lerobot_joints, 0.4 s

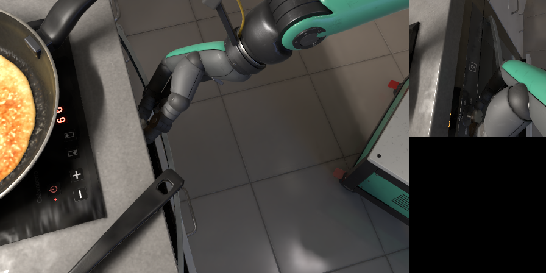R joints -49 37 37 0 -30 114, 609 645 806, 7 91 -40, 67 -34 -66, 11, tips 20 36 153, 23 79 154, 9 56 79. Camera 399 822 1406, 20 -32 -92, -82 -58 2
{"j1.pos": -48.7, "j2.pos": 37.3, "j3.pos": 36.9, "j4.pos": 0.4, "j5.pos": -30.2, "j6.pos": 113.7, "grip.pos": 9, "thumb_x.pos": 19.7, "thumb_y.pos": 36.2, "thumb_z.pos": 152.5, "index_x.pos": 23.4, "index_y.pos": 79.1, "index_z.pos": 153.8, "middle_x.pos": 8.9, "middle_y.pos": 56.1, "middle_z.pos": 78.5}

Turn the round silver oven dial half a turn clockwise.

{"j1.pos": -48.6, "j2.pos": 36.6, "j3.pos": 38.2, "j4.pos": 0.6, "j5.pos": -31.0, "j6.pos": 113.6, "grip.pos": 10, "thumb_x.pos": 19.7, "thumb_y.pos": 35.0, "thumb_z.pos": 152.7, "index_x.pos": 23.3, "index_y.pos": 80.4, "index_z.pos": 154.0, "middle_x.pos": 8.9, "middle_y.pos": 56.1, "middle_z.pos": 78.4}
